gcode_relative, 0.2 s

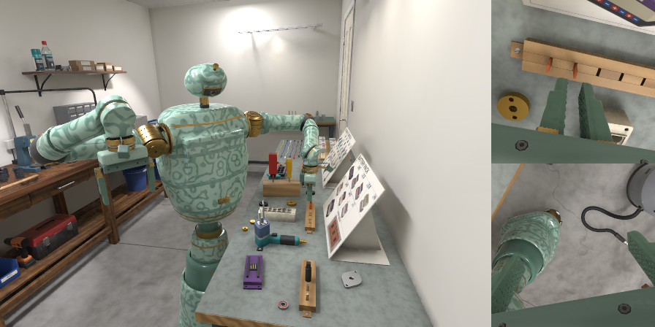R 328 -413 325, 0 0 -100, 0 -100 0, 110. L 321 345 76, 0 -1 -100, 62 -79 1, 14. Base. Camera 1080 -610 613, -75 59 -29, 63 78 -4

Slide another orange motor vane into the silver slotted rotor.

T2 G91 G1 X0.3 Y-1.3 Z-0.5
